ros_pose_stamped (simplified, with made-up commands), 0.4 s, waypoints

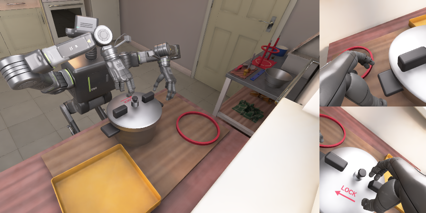R 437 -59 266, -8 5 -100, 100 0 -8, 50, tips 15 13 124, 24 78 126, 6 78 125, -10 40 66, -21 39 60. L 473 145 174, 0 -38 -93, -100 0 0, 84, tips 15 3 124, 24 -97 125, 6 -96 125, -10 -41 66, -21 -39 60. Base. Camera 957 -430 720, -49 58 -65, 71 70 9
right_pose: {position: {x: 0.4374, y: -0.0585, z: 0.2664}, orientation: {x: -0.708, y: -0.705, z: 0.009, w: 0.047}}
right_gripper: {position: 0.0504}
right_thumb: {thumb_x: 0.0150, thumb_y: 0.0129, thumb_z: 0.1244}
right_index: {index_x: 0.0238, index_y: 0.0782, index_z: 0.1256}
right_middle: {middle_x: 0.0060, middle_y: 0.0783, middle_z: 0.1254}
right_ring: {ring_x: -0.0098, ring_y: 0.0405, ring_z: 0.0663}
right_little: {little_x: -0.0211, little_y: 0.0390, little_z: 0.0600}
left_pose: {position: {x: 0.4733, y: 0.1454, z: 0.1737}, orientation: {x: 0.695, y: -0.693, z: 0.135, w: 0.138}}
left_gripper: {position: 0.0840}
left_thumb: {thumb_x: 0.0152, thumb_y: 0.0026, thumb_z: 0.1241}
left_index: {index_x: 0.0236, index_y: -0.0965, index_z: 0.1255}
left_middle: {middle_x: 0.0058, middle_y: -0.0962, middle_z: 0.1253}
left_ring: {ring_x: -0.0096, ring_y: -0.0405, ring_z: 0.0662}
left_little: {little_x: -0.0214, little_y: -0.0390, little_z: 0.0600}
base: {forward: 0.0000, left: 0.0000, turn_left: 0.000}

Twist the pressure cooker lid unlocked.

right_pose: {position: {x: 0.4669, y: 0.0364, z: 0.2648}, orientation: {x: -0.708, y: -0.706, z: 0.004, w: 0.007}}
right_gripper: {position: 0.0396}
right_thumb: {thumb_x: 0.0151, thumb_y: 0.0166, thumb_z: 0.1244}
right_index: {index_x: 0.0239, index_y: 0.0775, index_z: 0.1256}
right_middle: {middle_x: 0.0060, middle_y: 0.0773, middle_z: 0.1254}
right_ring: {ring_x: -0.0098, ring_y: 0.0395, ring_z: 0.0662}
right_little: {little_x: -0.0211, little_y: 0.0390, little_z: 0.0580}
left_pose: {position: {x: 0.4735, y: 0.1461, z: 0.1742}, orientation: {x: 0.695, y: -0.693, z: 0.135, w: 0.138}}
left_gripper: {position: 0.0832}
left_thumb: {thumb_x: 0.0153, thumb_y: 0.0027, thumb_z: 0.1241}
left_index: {index_x: 0.0237, index_y: -0.0970, index_z: 0.1256}
left_middle: {middle_x: 0.0059, middle_y: -0.0958, middle_z: 0.1258}
left_ring: {ring_x: -0.0097, ring_y: -0.0407, ring_z: 0.0662}
left_little: {little_x: -0.0205, little_y: -0.0383, little_z: 0.0605}
base: {forward: -0.0001, left: -0.0001, turn_left: 0.000}
